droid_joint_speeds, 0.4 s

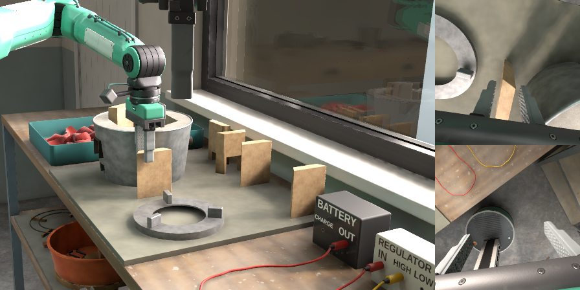R joints -22 136 38 107 -48 84 -141, 497 -294 399, 0 0 -100, 0 -100 0, 110. L joints 109 74 -119 129 87 -79 -100, 426 349 113, 0 0 -100, -44 90 0, 36. Torso joints 622. Base. Camera 488 -933 507, 8 96 -28, 100 -7 3

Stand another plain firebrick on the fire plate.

[0.00, 0.00, 0.00, 0.00, 0.00, 0.00, 0.00, 0.00, -0.01, 0.00, 0.00, 0.00, -0.01, 0.01, 0.00, 1.00, 0.000, 0.000, 0.000, 0.000]
